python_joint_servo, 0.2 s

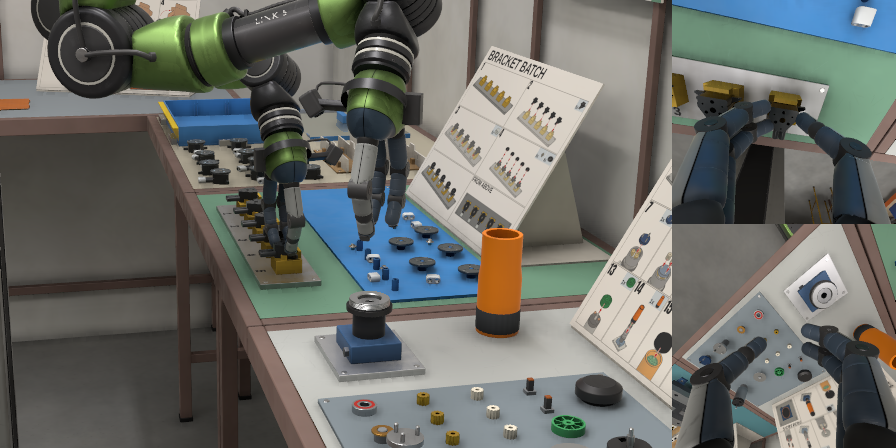R joints 29 -6 115 -42 -107 -99, 333 -441 993, 0 0 -100, 55 84 0, 38, tips 0 -28 145, 12 27 147, -12 27 147. L joints -42 -10 95 30 -57 126, 322 -53 853, 3 1 -100, 8 -100 -1, 25, tips 0 22 145, 12 -23 147, -12 -18 146. Torso joints 778. Base. Camera 13 -1514 1311, 24 93 -28, 97 -25 2
right.servo_j([0.505, -0.112, 2.010, -0.733, -1.866, -1.729])
right.gripper.move(0.038)
right.move_thumb(0.000, -0.028, 0.145)
right.move_index(0.012, 0.027, 0.147)
right.move_middle(-0.012, 0.027, 0.147)
left.servo_j([-0.729, -0.181, 1.666, 0.530, -0.997, 2.192])
left.gripper.move(0.025)
left.move_thumb(0.000, 0.022, 0.145)
left.move_index(0.012, -0.023, 0.147)
left.move_middle(-0.012, -0.018, 0.146)
torso.move(0.778)
base.move(0.000, 0.000, 0.000)

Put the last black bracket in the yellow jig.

right.move_thumb(0.000, -0.028, 0.146)
left.servo_j([-0.715, -0.175, 1.697, 0.548, -1.065, 2.148])
left.gripper.move(0.032)
left.move_thumb(0.000, 0.026, 0.145)
left.move_index(0.012, -0.027, 0.147)
left.move_middle(-0.012, -0.022, 0.146)
